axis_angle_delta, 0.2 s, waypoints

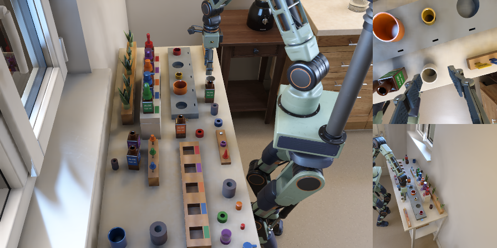R 408 -269 103, 2 0 -100, 27 -96 1, 62. Base. Camera 200 1086 1067, 16 -70 -69, -97 -22 0

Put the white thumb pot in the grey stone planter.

position: -1.4 1.3 -1.7; rotation: 0.18 0.72 0.67 1.5
base: 0.0 0.0 0.0
